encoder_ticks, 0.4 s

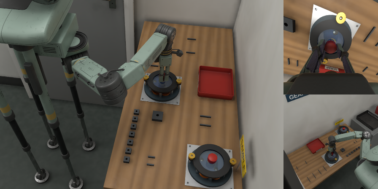R joints 54 109 -79 121 -68 90 50, 614 69 100, 0 0 -100, -31 95 0, 34. Torso joints 592. Base. Camera 666 -957 1140, -10 65 -76, 99 15 0
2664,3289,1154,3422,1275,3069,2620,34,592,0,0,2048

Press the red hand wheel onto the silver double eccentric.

2662,3282,1141,3428,1263,3060,2623,23,592,0,0,2048
